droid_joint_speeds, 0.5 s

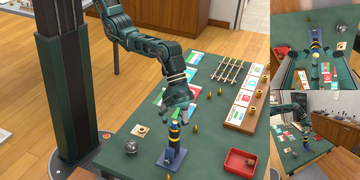R joints 11 34 66 -9 -61 -166, 619 -117 169, 1 0 -100, -92 40 -1, 17, tips 0 -15 152, 17 10 152, -14 8 152. Torso joints 818. Camera 1041 -802 870, -54 61 -58, 75 66 -1

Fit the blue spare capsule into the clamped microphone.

[0.00, -0.01, 0.07, 0.00, -0.05, -0.01, 0.85, -0.002, -0.038, 0.016, 0.045, 0.030, 0.026, -0.043, 0.019, 0.022, 0.000]
